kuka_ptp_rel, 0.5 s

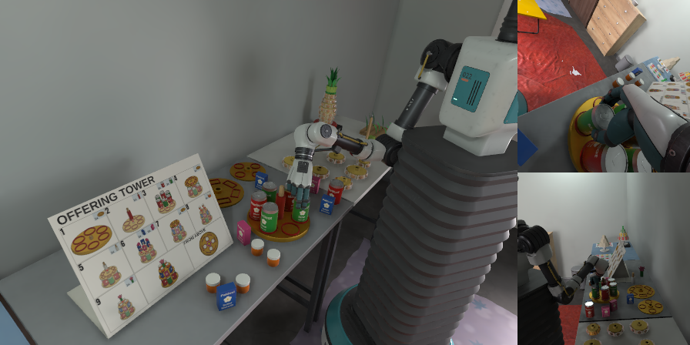R joints 15 -1 98 31 -92 -55, 468 -135 90, 1 0 -100, 48 88 1, 45, tips 16 15 124, 24 76 125, 7 75 125, -10 42 56, -22 42 51. Torso joints 445. Base. Camera 916 675 721, -29 -81 -50, -95 30 6

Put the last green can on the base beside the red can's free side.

PTP_REL {A1 -0.08, A2 0.01, A3 -0.21, A4 0.01, A5 0.24, A6 -0.14}
GRIP(53.5)
SET_thumb({thumb_x -1.2, thumb_y -27.1, thumb_z 4.1})
SET_index({index_x 1.4, index_y 15.8, index_z 2.2})
SET_middle({middle_x 0.4, middle_y 15.7, middle_z 3.3})
